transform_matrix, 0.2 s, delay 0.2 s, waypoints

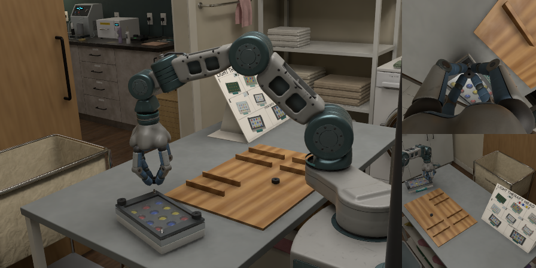R 619 102 101, -1 0 -100, -100 9 1, 18, tips 0 -18 157, 18 0 157, 0 19 157, -18 0 157. Base. Camera -275 959 634, 61 -73 -32, -78 -63 -5
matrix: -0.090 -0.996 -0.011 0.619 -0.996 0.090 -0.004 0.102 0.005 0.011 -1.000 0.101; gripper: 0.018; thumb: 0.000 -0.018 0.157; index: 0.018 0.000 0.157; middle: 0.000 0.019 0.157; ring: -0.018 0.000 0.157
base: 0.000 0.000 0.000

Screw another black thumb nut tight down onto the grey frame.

matrix: -0.086 -0.996 0.001 0.622 -0.996 0.086 -0.002 0.103 0.002 -0.001 -1.000 0.089; gripper: 0.004; thumb: 0.000 -0.007 0.151; index: 0.002 0.000 0.147; middle: 0.000 0.002 0.148; ring: -0.001 0.000 0.147
base: 0.000 0.000 -0.001
